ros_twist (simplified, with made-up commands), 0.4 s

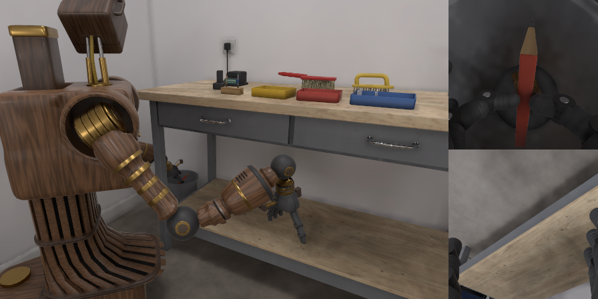R 624 -324 516, 19 9 -98, -19 98 5, 126, tips 0 -75 145, 23 74 147, 0 74 147, -23 74 147. L 390 714 253, 54 27 -80, 26 -95 -15, 8, tips 0 15 128, 23 -77 145, 0 -11 131, -23 -78 145. Camera 190 -1088 1075, 25 91 -32, 96 -27 0

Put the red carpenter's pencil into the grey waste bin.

right_twist: {linear: {x: 0.000, y: 0.001, z: -0.021}, angular: {x: 0.00, y: 0.00, z: 0.00}}
right_gripper: {position: 0.126}
right_thumb: {thumb_x: 0.000, thumb_y: 0.000, thumb_z: 0.000}
right_index: {index_x: 0.000, index_y: 0.000, index_z: 0.000}
right_middle: {middle_x: 0.000, middle_y: 0.000, middle_z: 0.000}
right_ring: {ring_x: 0.000, ring_y: 0.000, ring_z: 0.000}
left_twist: {linear: {x: -0.001, y: 0.000, z: -0.019}, angular: {x: 0.00, y: 0.00, z: 0.00}}
left_gripper: {position: 0.000}
left_thumb: {thumb_x: 0.000, thumb_y: 0.000, thumb_z: 0.000}
left_index: {index_x: 0.000, index_y: 0.000, index_z: 0.000}
left_middle: {middle_x: 0.000, middle_y: 0.000, middle_z: 0.000}
left_ring: {ring_x: 0.000, ring_y: 0.000, ring_z: 0.000}
